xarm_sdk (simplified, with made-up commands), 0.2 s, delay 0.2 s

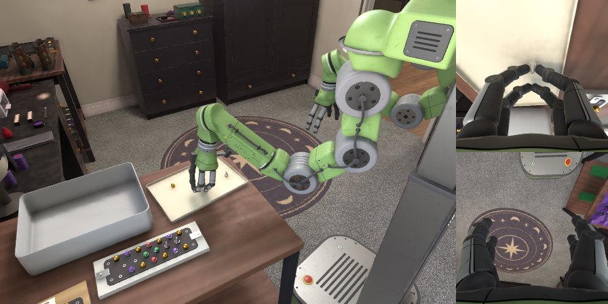R 362 -141 61, 0 0 -100, 0 100 0, 126, tips 18 -74 147, 18 74 147, -18 74 147, -18 -74 147. L 419 455 34, 6 25 -97, -97 24 0, 7, tips 19 12 147, 18 -11 147, -18 -6 146, -18 6 146. Base. Camera -209 836 705, 63 -51 -59, -65 -76 -4
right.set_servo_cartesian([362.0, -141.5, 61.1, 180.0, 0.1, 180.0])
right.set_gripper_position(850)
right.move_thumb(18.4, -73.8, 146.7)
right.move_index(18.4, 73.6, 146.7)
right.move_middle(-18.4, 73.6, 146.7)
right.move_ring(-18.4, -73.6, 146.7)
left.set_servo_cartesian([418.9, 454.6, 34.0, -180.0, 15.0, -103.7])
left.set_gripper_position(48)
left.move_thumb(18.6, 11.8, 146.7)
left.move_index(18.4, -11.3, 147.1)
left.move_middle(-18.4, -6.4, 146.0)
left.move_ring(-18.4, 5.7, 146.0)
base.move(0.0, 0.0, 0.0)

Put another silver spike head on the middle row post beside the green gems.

right.set_servo_cartesian([362.0, -141.4, 61.1, 180.0, 0.1, 180.0])
left.set_servo_cartesian([395.3, 502.4, 58.8, -180.0, 14.9, -103.7])
left.set_gripper_position(0)
left.move_thumb(18.6, 5.3, 144.1)
left.move_index(18.4, -1.4, 143.4)
left.move_middle(-18.4, -0.4, 143.3)
left.move_ring(-18.4, -1.1, 143.3)
